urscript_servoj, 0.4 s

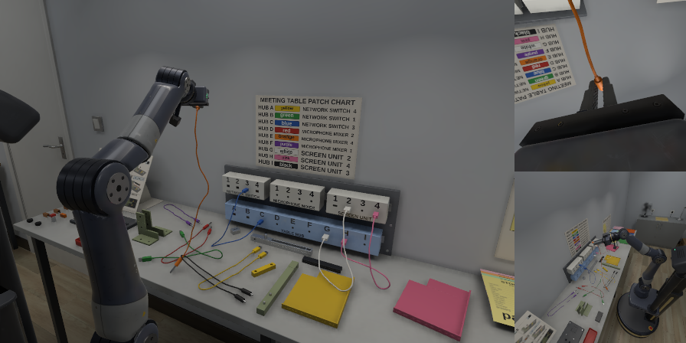R joints -12 4 50 13 56 -11, 533 140 561, 87 37 -32, -39 92 0, 12. Torso joints 337. Base. Camera -263 -494 640, 85 44 -29, 46 -89 -1
servoj([-0.2008, 0.0701, 0.8669, 0.2302, 0.9736, -0.1934])
rq_move(227)
set_torso([0.337])
set_base([0.000, 0.000, 0.0000])

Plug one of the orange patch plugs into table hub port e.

servoj([-0.2215, 0.0751, 0.8044, -0.0013, 0.7496, -0.0005])
rq_move(255)
set_base([0.000, 0.000, -0.0002])
